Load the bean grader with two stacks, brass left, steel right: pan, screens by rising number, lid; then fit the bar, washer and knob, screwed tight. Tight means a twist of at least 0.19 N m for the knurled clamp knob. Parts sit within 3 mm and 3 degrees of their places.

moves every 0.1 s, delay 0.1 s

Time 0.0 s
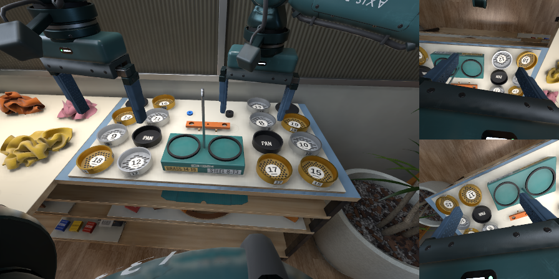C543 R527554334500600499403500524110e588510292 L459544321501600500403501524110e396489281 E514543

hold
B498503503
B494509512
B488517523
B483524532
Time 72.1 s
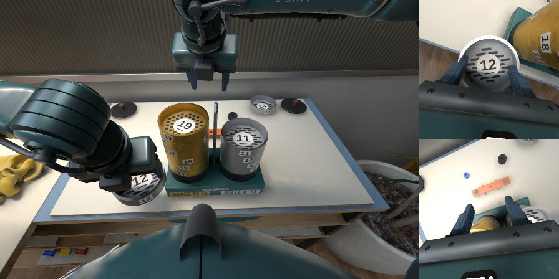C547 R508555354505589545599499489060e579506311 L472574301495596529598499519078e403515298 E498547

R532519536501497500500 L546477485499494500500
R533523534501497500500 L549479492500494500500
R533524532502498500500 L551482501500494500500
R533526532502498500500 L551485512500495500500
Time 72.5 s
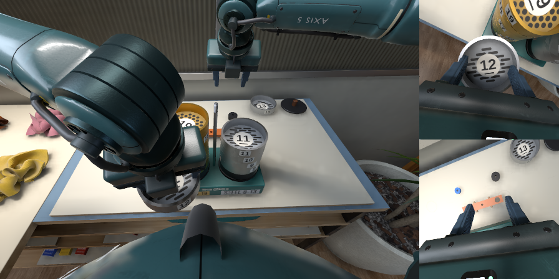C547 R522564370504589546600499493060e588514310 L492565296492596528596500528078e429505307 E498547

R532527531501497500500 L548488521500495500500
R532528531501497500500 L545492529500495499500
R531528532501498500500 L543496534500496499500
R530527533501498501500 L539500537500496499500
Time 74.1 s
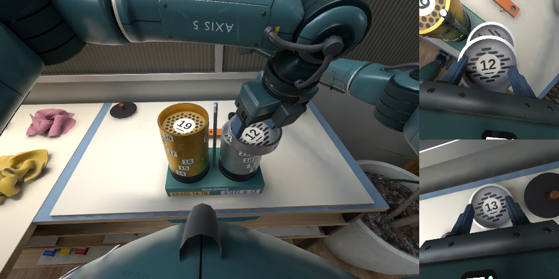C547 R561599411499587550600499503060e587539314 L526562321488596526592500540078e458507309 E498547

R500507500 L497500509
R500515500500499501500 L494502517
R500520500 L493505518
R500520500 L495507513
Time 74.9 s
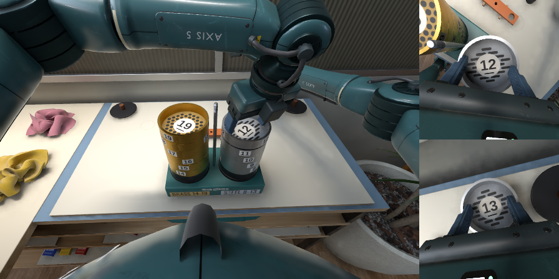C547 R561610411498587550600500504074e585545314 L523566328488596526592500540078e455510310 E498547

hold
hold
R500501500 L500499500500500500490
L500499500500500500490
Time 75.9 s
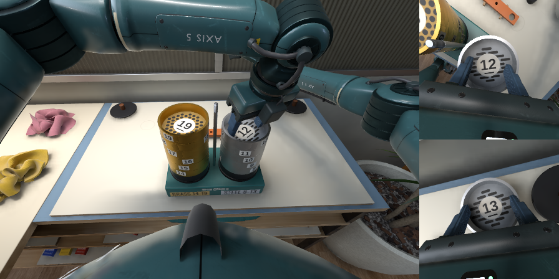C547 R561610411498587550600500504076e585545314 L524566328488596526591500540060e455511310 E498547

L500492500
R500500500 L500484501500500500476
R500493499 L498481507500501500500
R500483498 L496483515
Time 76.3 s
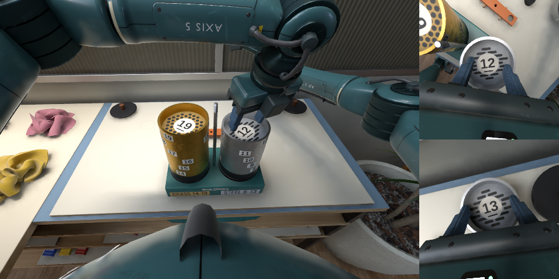C547 R561609410498587549600500504076e585544314 L523561330489596527592500540047e455508309 E498547

R498468493501499500500e515477498 L491489528501502501500
R495459486e523472492 L485496541502503501500
R492456477500498500500e526472489 L480502547503504501500
R489457471499497500500 L476506547503504500500
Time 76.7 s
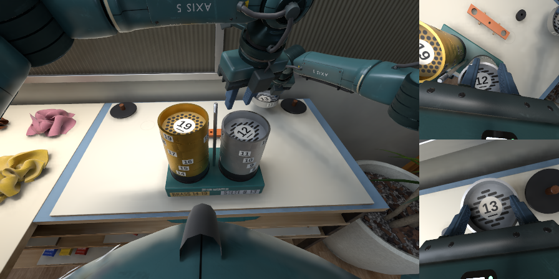C547 R559593405497586550600500506076e594534311 L517558345489595529593500536036e451509310 E498547

R488459466 L472510544502504500500
R487461464500498500500 L468512541503504501500
R486464462500497500500 L463514535503504501500
R485465461500497500500 L459515530503504501500
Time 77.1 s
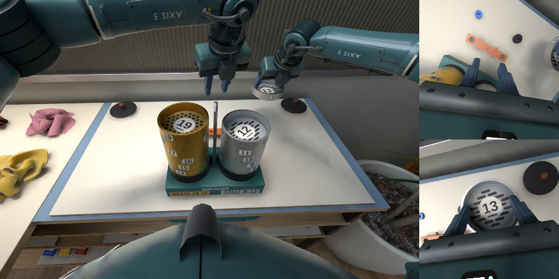C547 R554577390496587550600500509076e604524304 L503563363490594533595500530036e442513311 E498547

R485466460500497500500 L455516525503504501500
R485467459500497500500 L454517521503504500500
R485470458499497500500 L453517518503504500500e463508494
R484473457499497500500 L453517517502505501500e465508492
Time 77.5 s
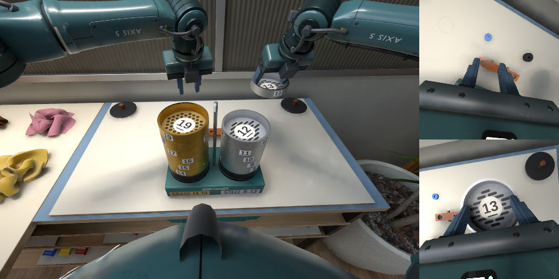C547 R547563372494587550599500514076e610517298 L483571373491592537597500524036e426518310 E498547

R483477454500498500500 L453517516502505501500e466509490
R482481453500498500500 L452519516503504500500
R481484452500497500500e504487491 L452518517503504500500
R481489451500497500500e502487493 L453518518503504501500
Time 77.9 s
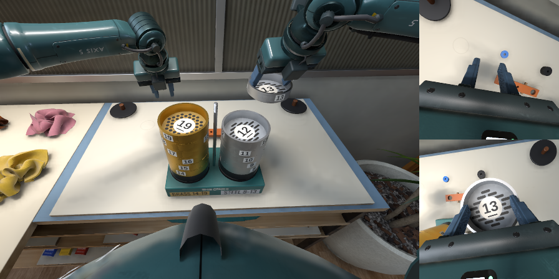C547 R539554352492586550599500517076e613512294 L462579380493591541598500517036e412523305 E498547

R481494450499497500500e499489496 L455517521503504501500
R481498450e496490499 L456517522503504500500
R481503452500498500500e493489501 L456518524502504500500
R482505455500498500500 L456518525502504500500
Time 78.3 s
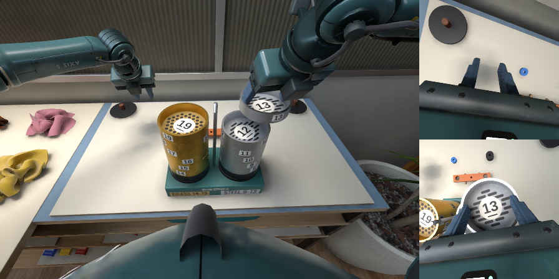C547 R531554331490586549598499520076e611507293 L442587390495589545599500511036e405529302 E498547

R486505465499498501500 L457517525503504500500
R490505477 L458518525503504500500
R495502489500499500500 L459517524503503500500
R498500496 L461516521502503500500
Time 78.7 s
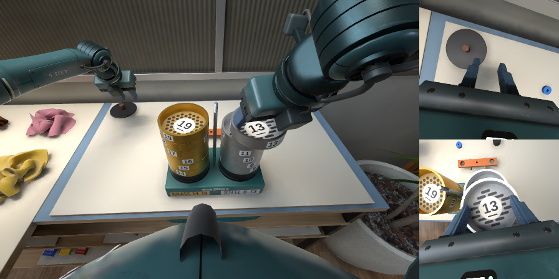C547 R527555320489587549597500522076e608505294 L423595400498588548600499505036e404536302 E498547

L470512516502502500500
L481509511
L491504505501501501500
L497501501
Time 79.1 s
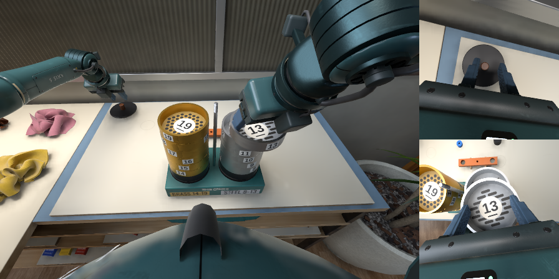C547 R527555319489587549597500523076e608505294 L413599405499587550600500503036e407540304 E498547

hold
hold
hold
hold
R498500507 L500507500
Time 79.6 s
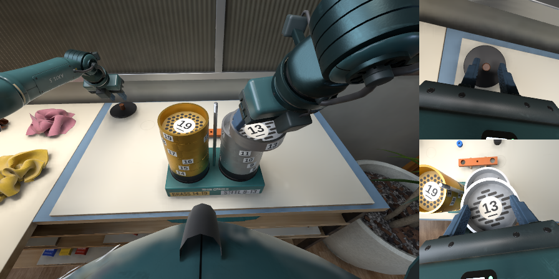C547 R527555319489587549597500523076e608505294 L413599405499587550600500503036e407540304 E498547

R495501514 L499514499
R494502519 L499519499500499499500
R494502520 L499519499
R495504515 L500516500
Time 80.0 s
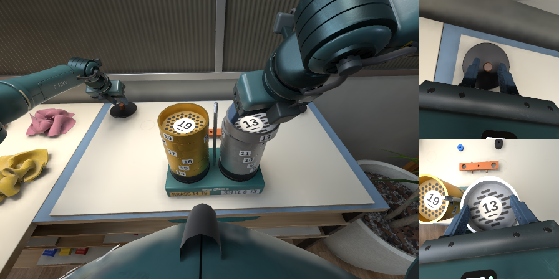C547 R525556327489587549597500523076e606506297 L413606405499587550600499504036e408544304 E498547

R497506508 L500512500500500500474
R499507502 L500506500
R500506500
R500505500
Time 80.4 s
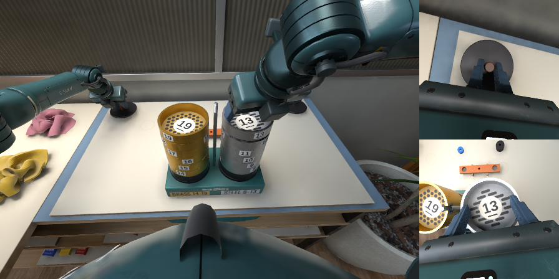C547 R524559329489587549597500523076e605508298 L412609405499587550600499504018e409546304 E498547

hold
hold
R500500499500500500490
R500500499500500500490
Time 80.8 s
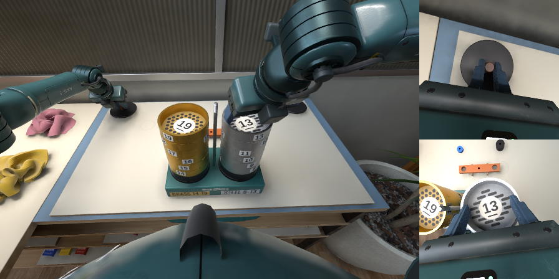C547 R524560329489587549597500523075e605508299 L412609405499587550600500504017e409546304 E498547

R500500500500500500490
R500500500500500500494
hold
hold
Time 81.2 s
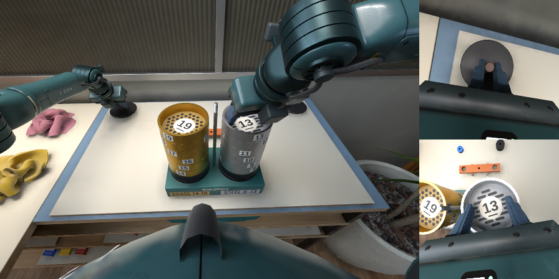C547 R524560329489587549597500523060e605508299 L413609405499587550600500504017e409546304 E498547

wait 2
R500492500e500493497 L501491500
R501484501500500500476 L502481498
R504479505 L506468492
R509480511500501500500 L513461484
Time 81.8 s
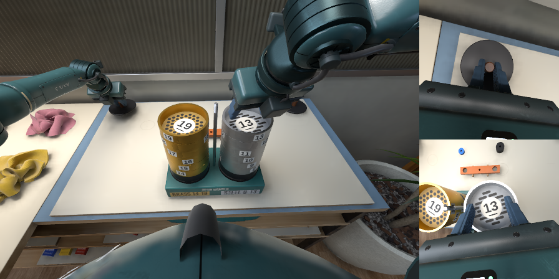C547 R524555330489587549597500523048e606506297 L414602403499587550600499504017e406541302 E498547

R518486523501502500500 L520459476
R525494534501502500500 L524461471
R530502540501502500500 L527464468
R532507540501502500500 L528466467e486476486
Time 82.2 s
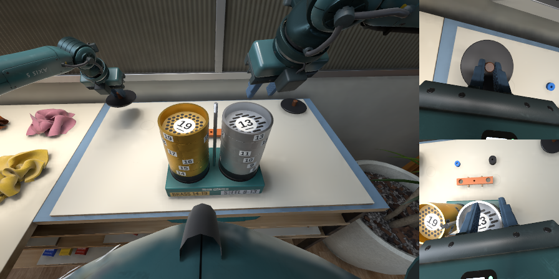C547 R534551343490586550598500520036e612510294 L424585392499586550600500504017e396531295 E498547

R532512539501503500500 L529467466e488479486
R532517538501503500500 L529467466e492481489
R531522536501503500500 L529468466e494484491
R531524534501503501500 L530468466e497484493
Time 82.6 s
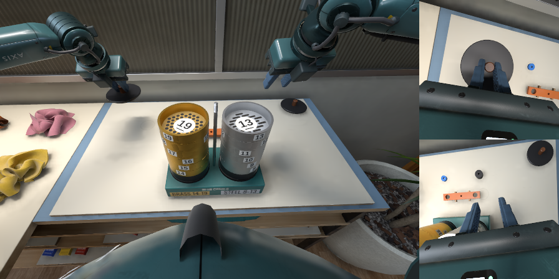C547 R549559360492586551599500516036e616516291 L436570377499586550600499504017e391522290 E498547

R531526533502503501500 L530468465
R530528532e504512499 L531470465
R530529532501502500500 L531472464
R530528532501503500500 L532474463
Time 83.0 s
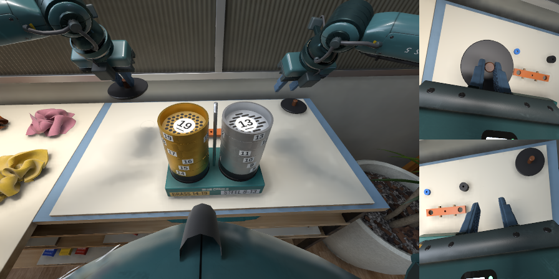C547 R562571374493585552599500513036e618522291 L450557362499587550600499504017e392515288 E498547

R530528533502503500500 L533476462
R529527534502503500500 L534478461
R529526534501503500500 L534483460
R529524535501503500500 L535489459e517480506
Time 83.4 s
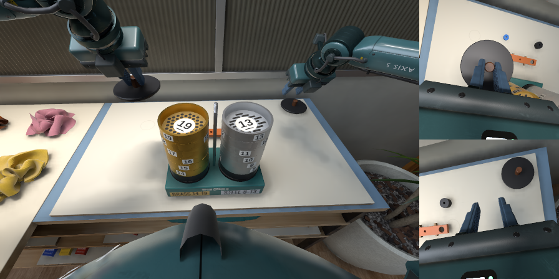C547 R576583388496584554600500508036e616528294 L464548345499587550600499504017e396509289 E498547

R530523536 L535495460
R529523535502502501500 L533500462
R528523534502502501500 L525504470
R525521533501502500500 L517505480
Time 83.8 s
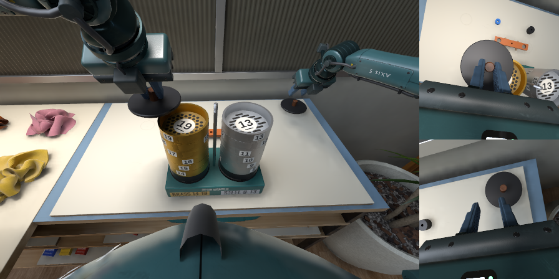C547 R589593403497584555600500505036e610535301 L478548330499587550600499504017e404502293 E498547

R519516526501502500500 L508503490
R512510517 L503501497
R505504509
hold
